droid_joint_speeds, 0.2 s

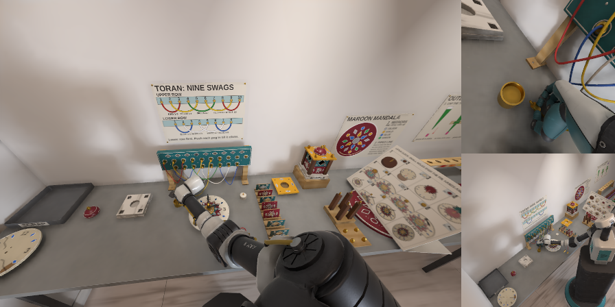R joints 34 6 53 -3 -51 13, 625 -307 0, 0 0 -100, 97 -23 0, 2, tips 17 34 106, 19 57 108, 6 45 63, -10 42 56, -22 41 51. Torso joints 417. Base. Head -45 35. Camera 57 -66 717, 58 -58 -58, -71 -71 0

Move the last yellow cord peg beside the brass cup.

[0.00, 0.00, 0.00, 0.00, 0.00, 0.00, 1.00, -0.005, -0.035, 0.020, -0.008, 0.035, 0.023, 0.000, 0.000, 0.000, 0.000, 0.000, 0.000, 0.000, 0.000, 0.000, 0.000, 0.000, 0.000, 0.00, 0.00, 0.00]
